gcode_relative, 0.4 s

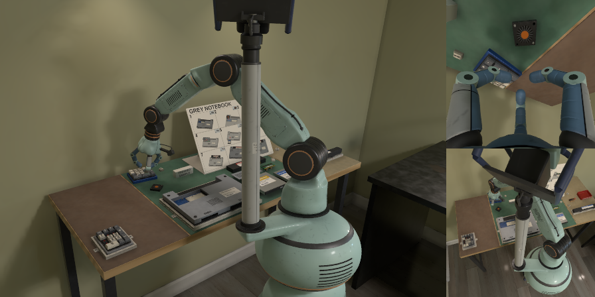R 442 440 931, 16 20 -97, -44 89 11, 32, tips 0 -25 132, 21 12 132, -21 12 133. Base. Camera -958 622 1617, 86 -32 -39, -33 -94 3

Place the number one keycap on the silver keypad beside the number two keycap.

G91 G1 X77.8 Y-46.2 Z-12.1 A-9.0 B7.7 C-6.0 S32.5
